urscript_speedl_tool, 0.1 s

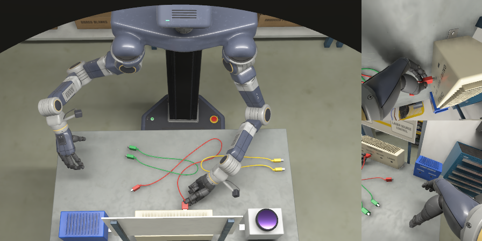R -393 1718 607, 37 93 0, -1 0 -100, 96, tips 15 -12 123, 21 106 124, 4 106 125, -13 107 122, -28 104 102. L 27 1814 432, -84 7 -53, -3 -100 -9, 6, tips 15 -35 124, 24 -57 126, 6 -56 125, -10 -42 56, -22 -42 51. Base. Camera 1866, 0 92 40, 100 0 0

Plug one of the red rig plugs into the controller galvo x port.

speedl(in_tool([0.000, 0.000, 0.000, 0.00, 0.00, 0.00]), a=5) # right
rq_move(0) # right
set_thumb([0.000, 0.000, 0.000]) # right
set_index([0.000, 0.000, 0.000]) # right
set_middle([0.000, 0.000, 0.000]) # right
set_ring([0.000, 0.000, 0.000]) # right
set_little([0.000, 0.000, 0.000]) # right
speedl(in_tool([0.012, -0.005, 0.011, 0.00, 0.00, 0.00]), a=5) # left
rq_move(255) # left
set_thumb([0.000, 0.000, 0.000]) # left
set_index([0.000, 0.000, 0.000]) # left
set_middle([0.000, 0.000, 0.000]) # left
set_ring([0.000, 0.000, 0.000]) # left
set_little([0.000, 0.000, 0.000]) # left
set_base([0.000, 0.000, 0.00])
